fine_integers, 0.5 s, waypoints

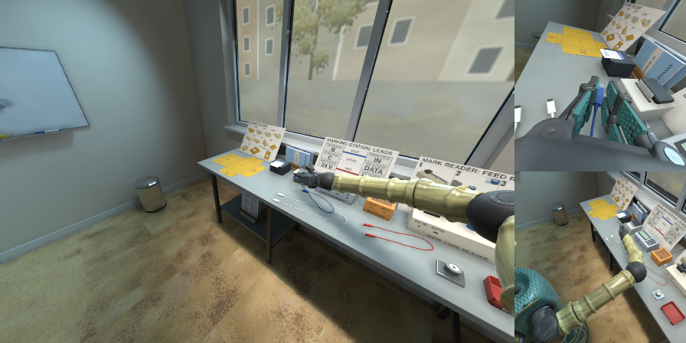R 1023 156 118, 61 70 -38, 75 -66 0, 15. Base. Camera 134 36 622, 81 35 -48, 39 -92 0
102254,15565,11774,-20831,-9442,-13867,1509,0,0,0

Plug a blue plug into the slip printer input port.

103150,16983,11078,-23775,-5781,-15018,36,-27,-1,-5
